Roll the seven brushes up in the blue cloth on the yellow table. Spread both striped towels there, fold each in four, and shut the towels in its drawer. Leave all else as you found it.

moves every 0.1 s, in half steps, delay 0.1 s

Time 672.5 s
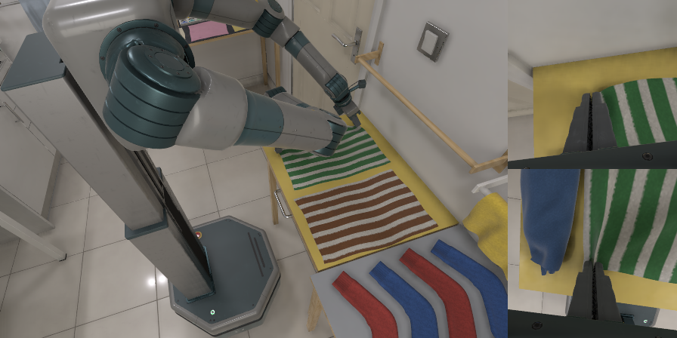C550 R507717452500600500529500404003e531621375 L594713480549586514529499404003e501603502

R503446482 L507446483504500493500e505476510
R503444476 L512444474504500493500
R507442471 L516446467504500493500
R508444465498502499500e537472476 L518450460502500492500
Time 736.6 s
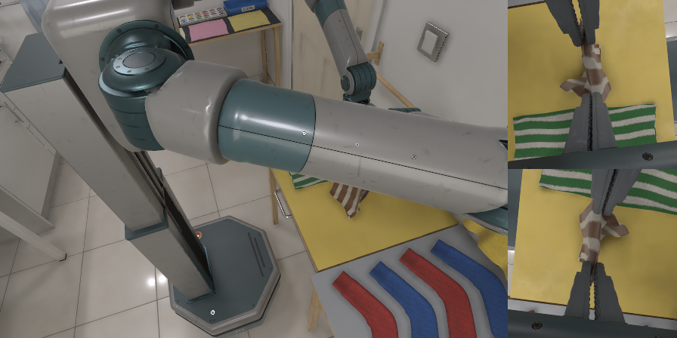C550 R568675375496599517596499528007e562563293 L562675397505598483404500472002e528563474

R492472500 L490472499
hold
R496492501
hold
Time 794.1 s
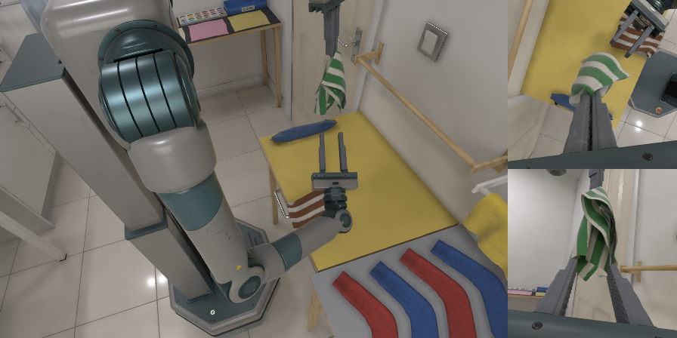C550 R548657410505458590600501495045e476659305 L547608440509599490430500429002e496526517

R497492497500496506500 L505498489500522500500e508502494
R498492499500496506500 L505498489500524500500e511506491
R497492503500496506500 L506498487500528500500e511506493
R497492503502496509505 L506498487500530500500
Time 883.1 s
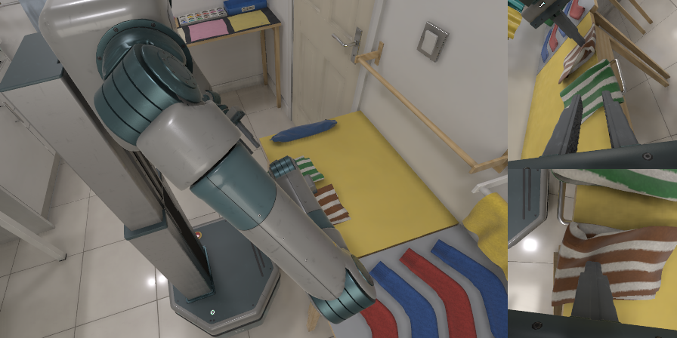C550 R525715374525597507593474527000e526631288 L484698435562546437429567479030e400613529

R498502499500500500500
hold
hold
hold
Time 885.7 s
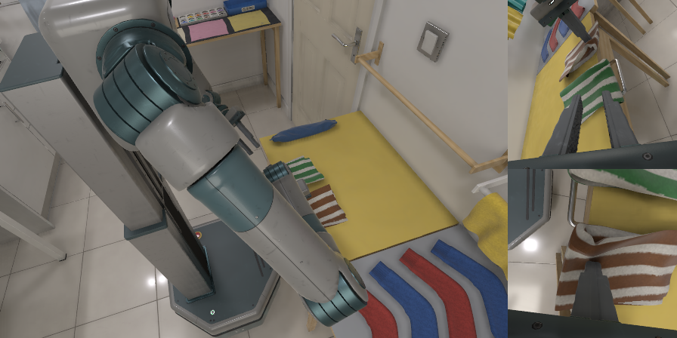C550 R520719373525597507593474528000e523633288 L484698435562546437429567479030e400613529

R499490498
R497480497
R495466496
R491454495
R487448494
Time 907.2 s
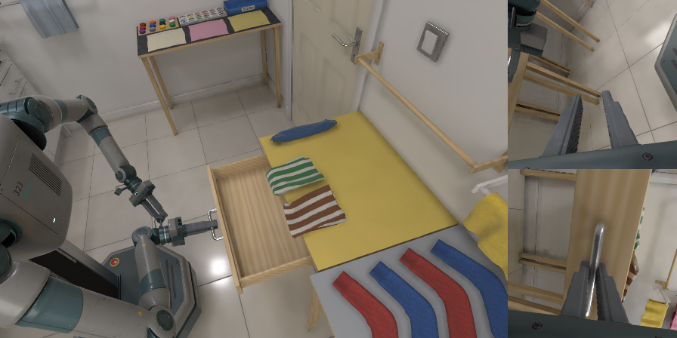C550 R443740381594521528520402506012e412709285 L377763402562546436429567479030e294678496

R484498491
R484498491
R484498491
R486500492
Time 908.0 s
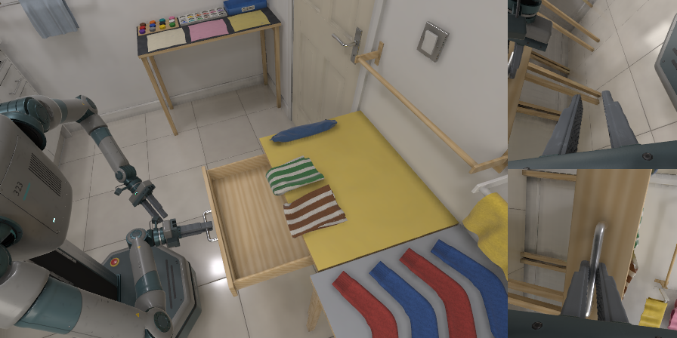C550 R438740379594521528520402506012e409711284 L377763402562546436429567479030e294678496

hold
R499498498
R499498496
hold
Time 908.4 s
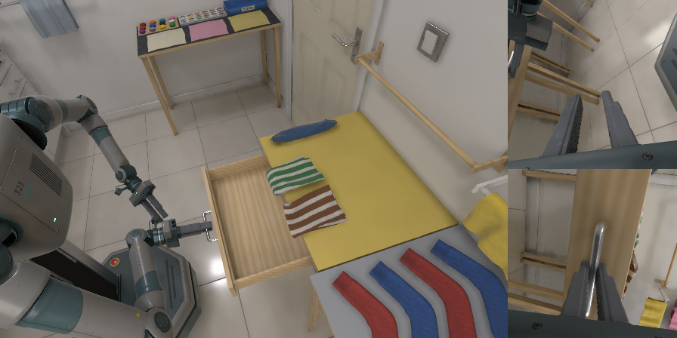C550 R438740379594521528520402506012e409711284 L377763402562546436429567479030e294678496

hold
hold
hold
R499498498
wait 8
R499498498500500500515 L510488507500498506503
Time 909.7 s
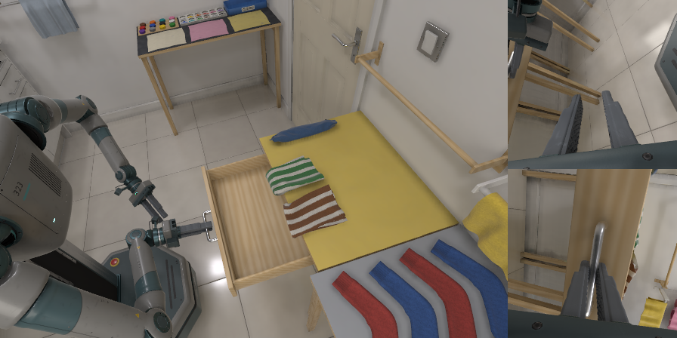C550 R438740379594521528520402506012e409711284 L377763402562546436429567479030e294678496

R499498498500500500506 L521478514501498511500
L529466521499498516500
R500498500500500500509 L532460524499498518500
L543450531500498523500
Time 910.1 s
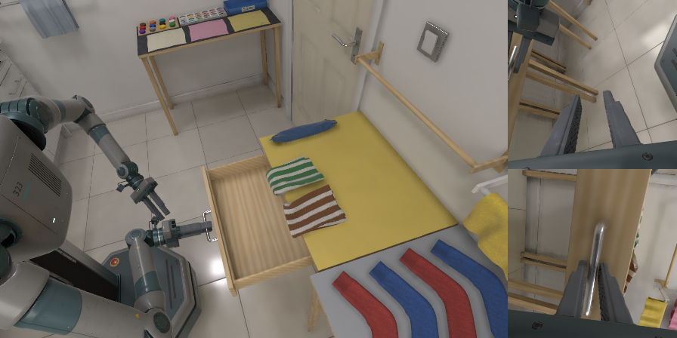C550 R438740379594521528520402506018e409711284 L380760404560549437425563478033e291678495

R498498499500500500516 L555438541500496529505
R483496493 L564426546501494534500
R463492485e472514488 L569420550499494537500
R447488480e450526477 L570416546499494537500
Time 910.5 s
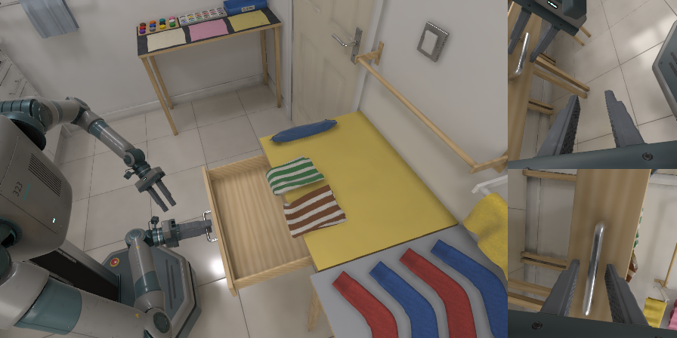C550 R437740379594521528520402506039e409711284 L389751410552558437417550476038e287678494

R440484478500500500503e433532472 L569416543499494539505
R448460478499500502500e429530466 L567414541499494537500
R462430480499500504500e433524466 L568412539501496534500
R482406478498500508500e451516469 L568410537501498523500
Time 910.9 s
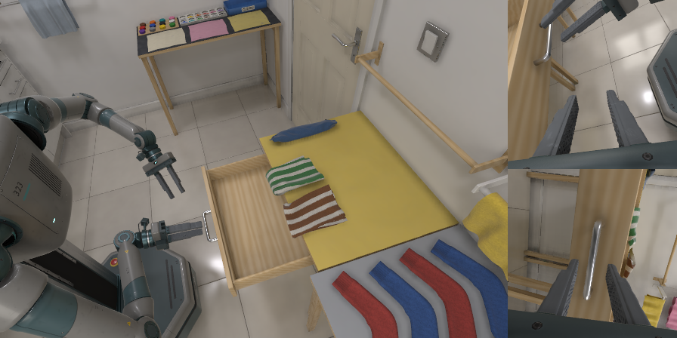C550 R429736376593522528521402507042e401715280 L400738418542567438409532473043e297676498

R497396474497500510503e459512471 L569408535500498513505
R513394469497500510500e482504476 L567408534
R527396464497502510500e493498481 L566408532
R540400462497502510500e507494483 L566406530
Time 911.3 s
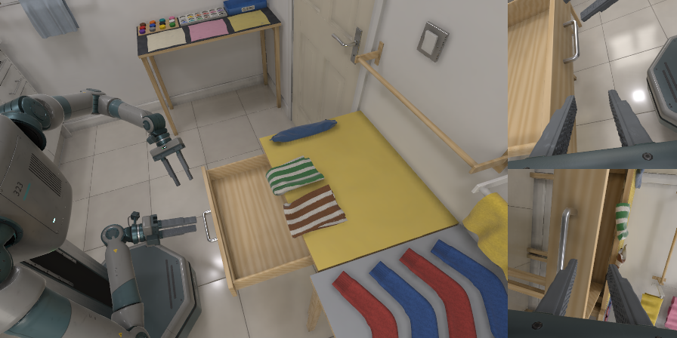C550 R428721372592528528527404509045e394717275 L410724423537570439407525472048e308673502

R551408461497502510503e505496485 L565406528
R564416461497500510500e519490485 L556420521503498497500
R572424461497500510500e538480484 L546438514509494492503
R582434462499500510500e560468482 L542450506514492487500
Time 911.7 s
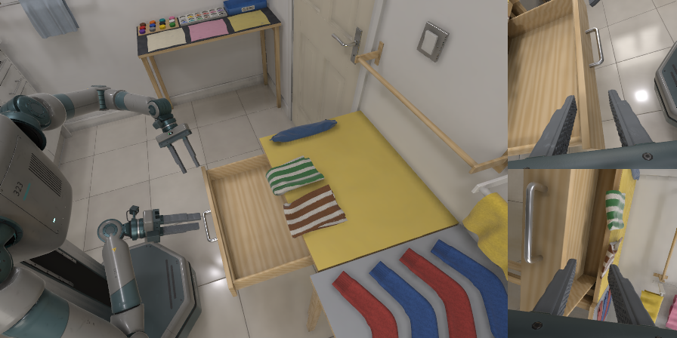C550 R437707367590534527533406510048e395716273 L420711428537570439407525472048e317671504

R590446464499500510500e571460479 L543458502518488482503
R597460468497502510500e574454476 L553462497521486479500
R600472471497502510506e571452473 L562464493521486477500
R587482480 L574470489524484476500
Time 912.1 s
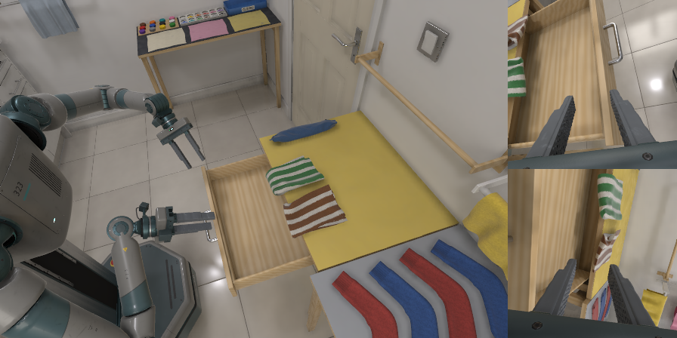C550 R451699362588540526538408512048e404711270 L427704429547572449412536469052e322671504

R569490485499500502497 L584476483526482474500
R557496492501500498500 L590484479529480471500
R556502496501500496500 L595488474532478470503
R561508497502500494500 L598496471532478468500
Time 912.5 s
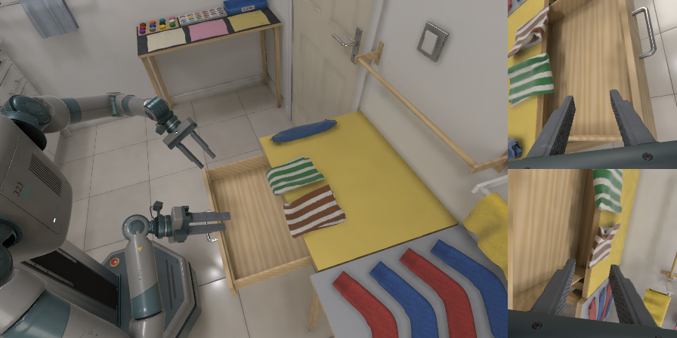C550 R463698360587541526539409512051e412705266 L440701427561571464420552468052e332677499

R569512500502500492500 L601502469532476468500
R575518501502500492500 L601510467533476466500
R578522504502500492500 L601516467533476466500
R579528507502498492500 L600522467535476467500
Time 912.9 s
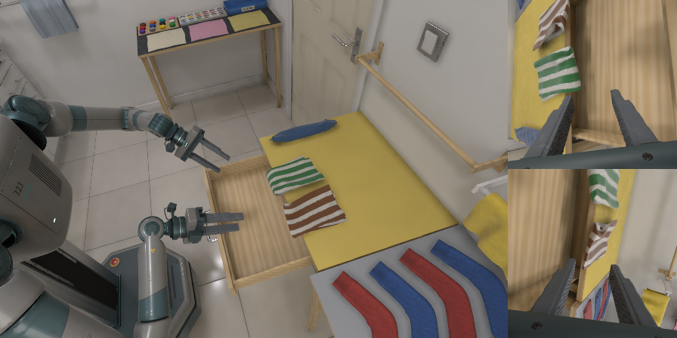C550 R473700360589538526536407511051e414703263 L456702422575564484434569470055e345689487

R581532509502498492500e515484490 L595526468534478468503
R580536511502498492500e516488496 L591530468532478470500
R577536514502500492500e513492504 L586532471532480470500
R573538515502500492500e512496510 L579534473529480471500
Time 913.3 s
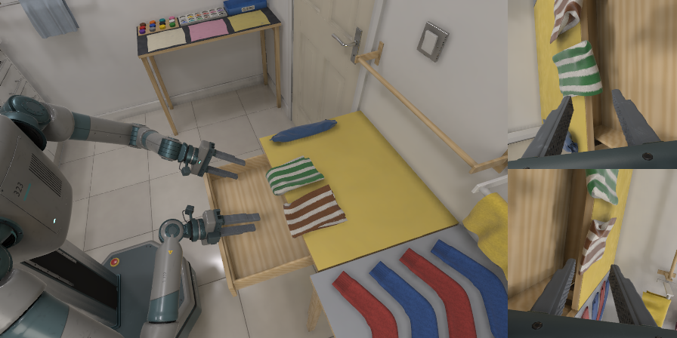C550 R486705362590534527532406510051e416701262 L472706418585552504450584476058e355700471

R568536516502500492500 L572534475529482473500
R562532516502498492500 L565534478526484476500
R558528517 L560532482523486478504
R550522515502498494500 L552530486520488481500
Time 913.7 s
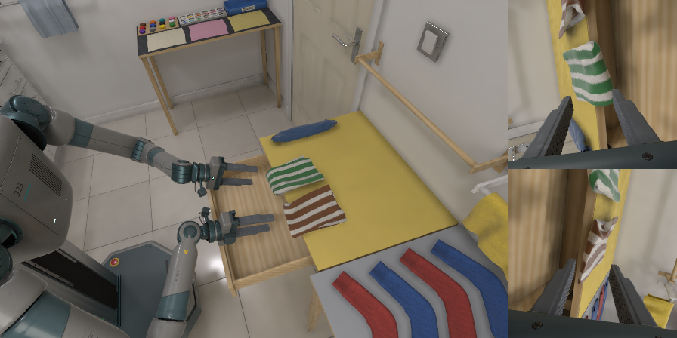C550 R497711364592530527529405509051e417700264 L483711414591538519464592485061e359707456

R542518512 L543528490517490484497
R527512508501500496500 L528520491512492489500
hold
L503504497503498497500
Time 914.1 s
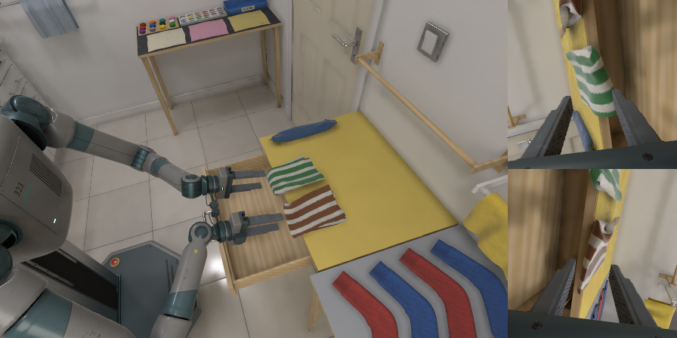C550 R504714366592528527526404508051e418700266 L490716413592528527473596492059e362710447

hold
hold
hold
hold
hold
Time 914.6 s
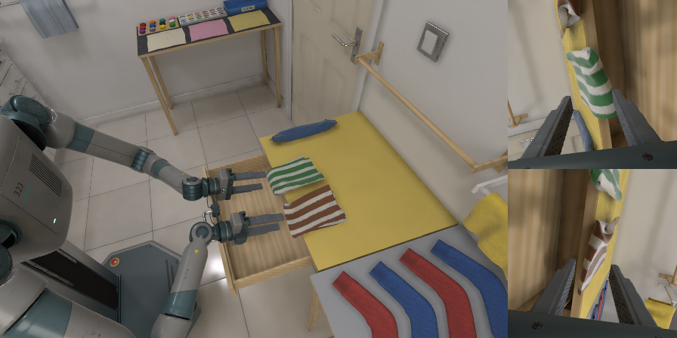C550 R504715366592527527526404508051e418701267 L491716412592527528474596493059e362711446

hold
L499498502
L499498504
R499496502 L501498504
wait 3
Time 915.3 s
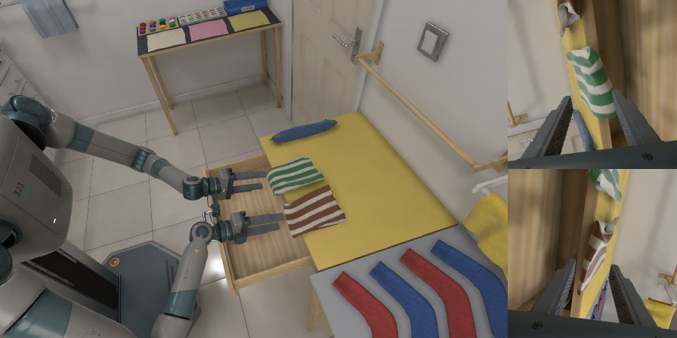C550 R504714367592527527526404508051e418701267 L491716413592527528474596493059e362711446

R503500503 L502504501500500500505
R509502505 L504508499
R517506507 L513514500
R521508508 L519516499
R524508509 L525518501
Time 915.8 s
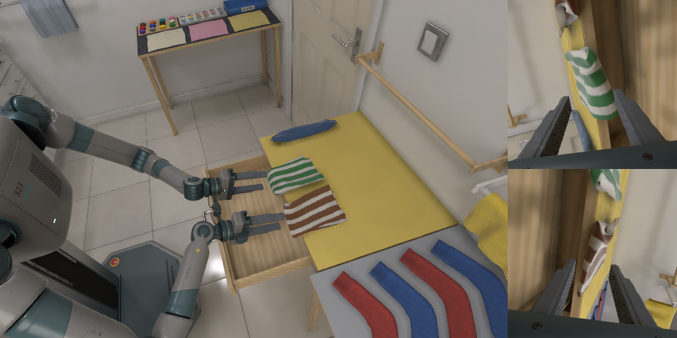C550 R506715367592527527526404508051e419701268 L492717413592527528474596493064e363711445

R528510510 L530516503
R532510512 L532514505
R532512512 L536512506498500499504
R530510511502500501500 L533510508
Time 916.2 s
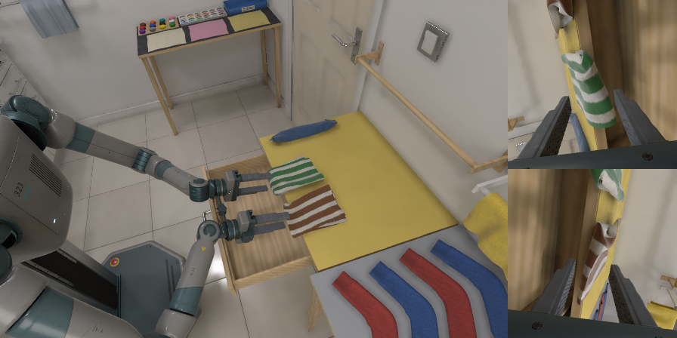C550 R510717369592527527526404508051e420700270 L496720413592527528474596493064e365710444

R528508510 L531510507
R525506507 L525506505500500500500
R521504506 L522504504
Re512492508 L513502504
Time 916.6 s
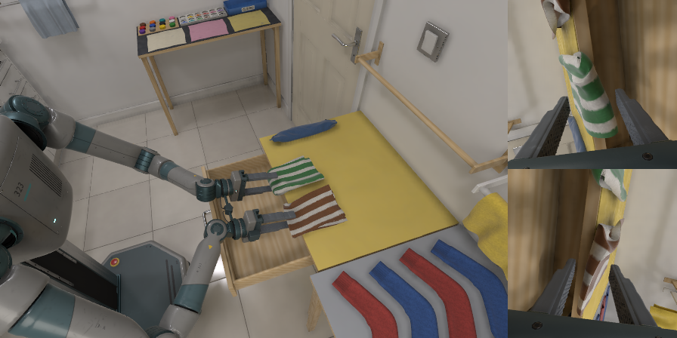C550 R515719371592527528526404507051e421700273 L502722414592527528474596492068e368709442

L508500502500500500503
hold
L499498502500500500495
hold
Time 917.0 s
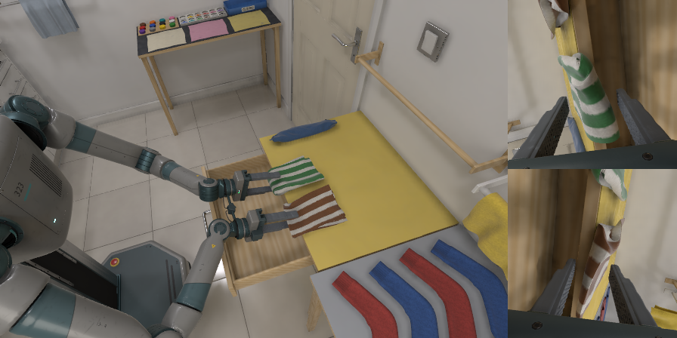C550 R517719371592527528526404507051e423699274 L504723415592527528474596492071e370708442

hold
hold
hold
R498496501500500500497 L498494499500500500497
L498490499
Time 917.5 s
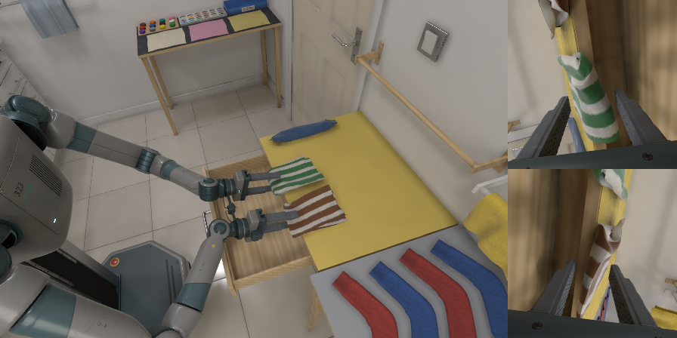C550 R517719371592527528526404507051e423699274 L504723415592528528474596492067e370708442

R499496502500500500497 L498486499500500500497
L500486500
R500496500500500500497 L500486500500500500497
L500486500
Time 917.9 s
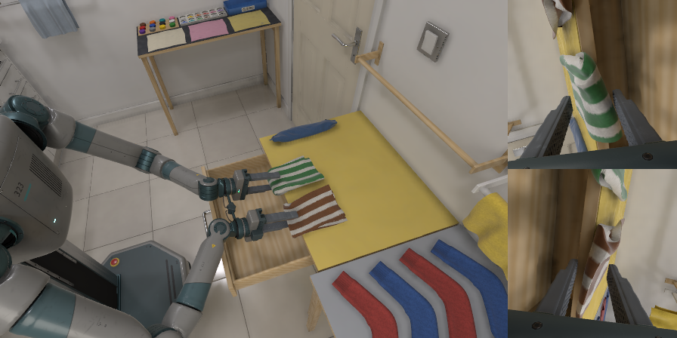C550 R517719371592528528527404507041e423699274 L504721415592528528473596492057e370708442

R498496499500500500497 L498486499500500500497
R498496499 L498486501
R498496499500500500497 L498488501500500500497
hold
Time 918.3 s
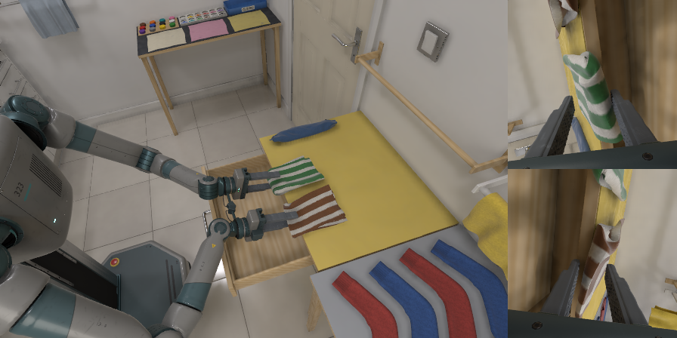C550 R517719371592528528527404507035e423699274 L504719415592528528473596492051e371708442

R500498500500500500497 L498496499500500500497
hold
R500498500498500499497 L498498499500500500497
hold
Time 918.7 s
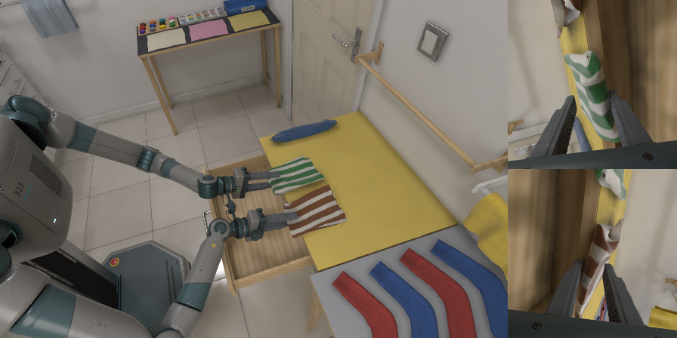C550 R517719371592528528527404507032e423699274 L504719415592528528473596492049e371708443

R498496501500500500497 L499498502501500498497
hold
R498496501500500500497 L498498501500500500497
L498498499
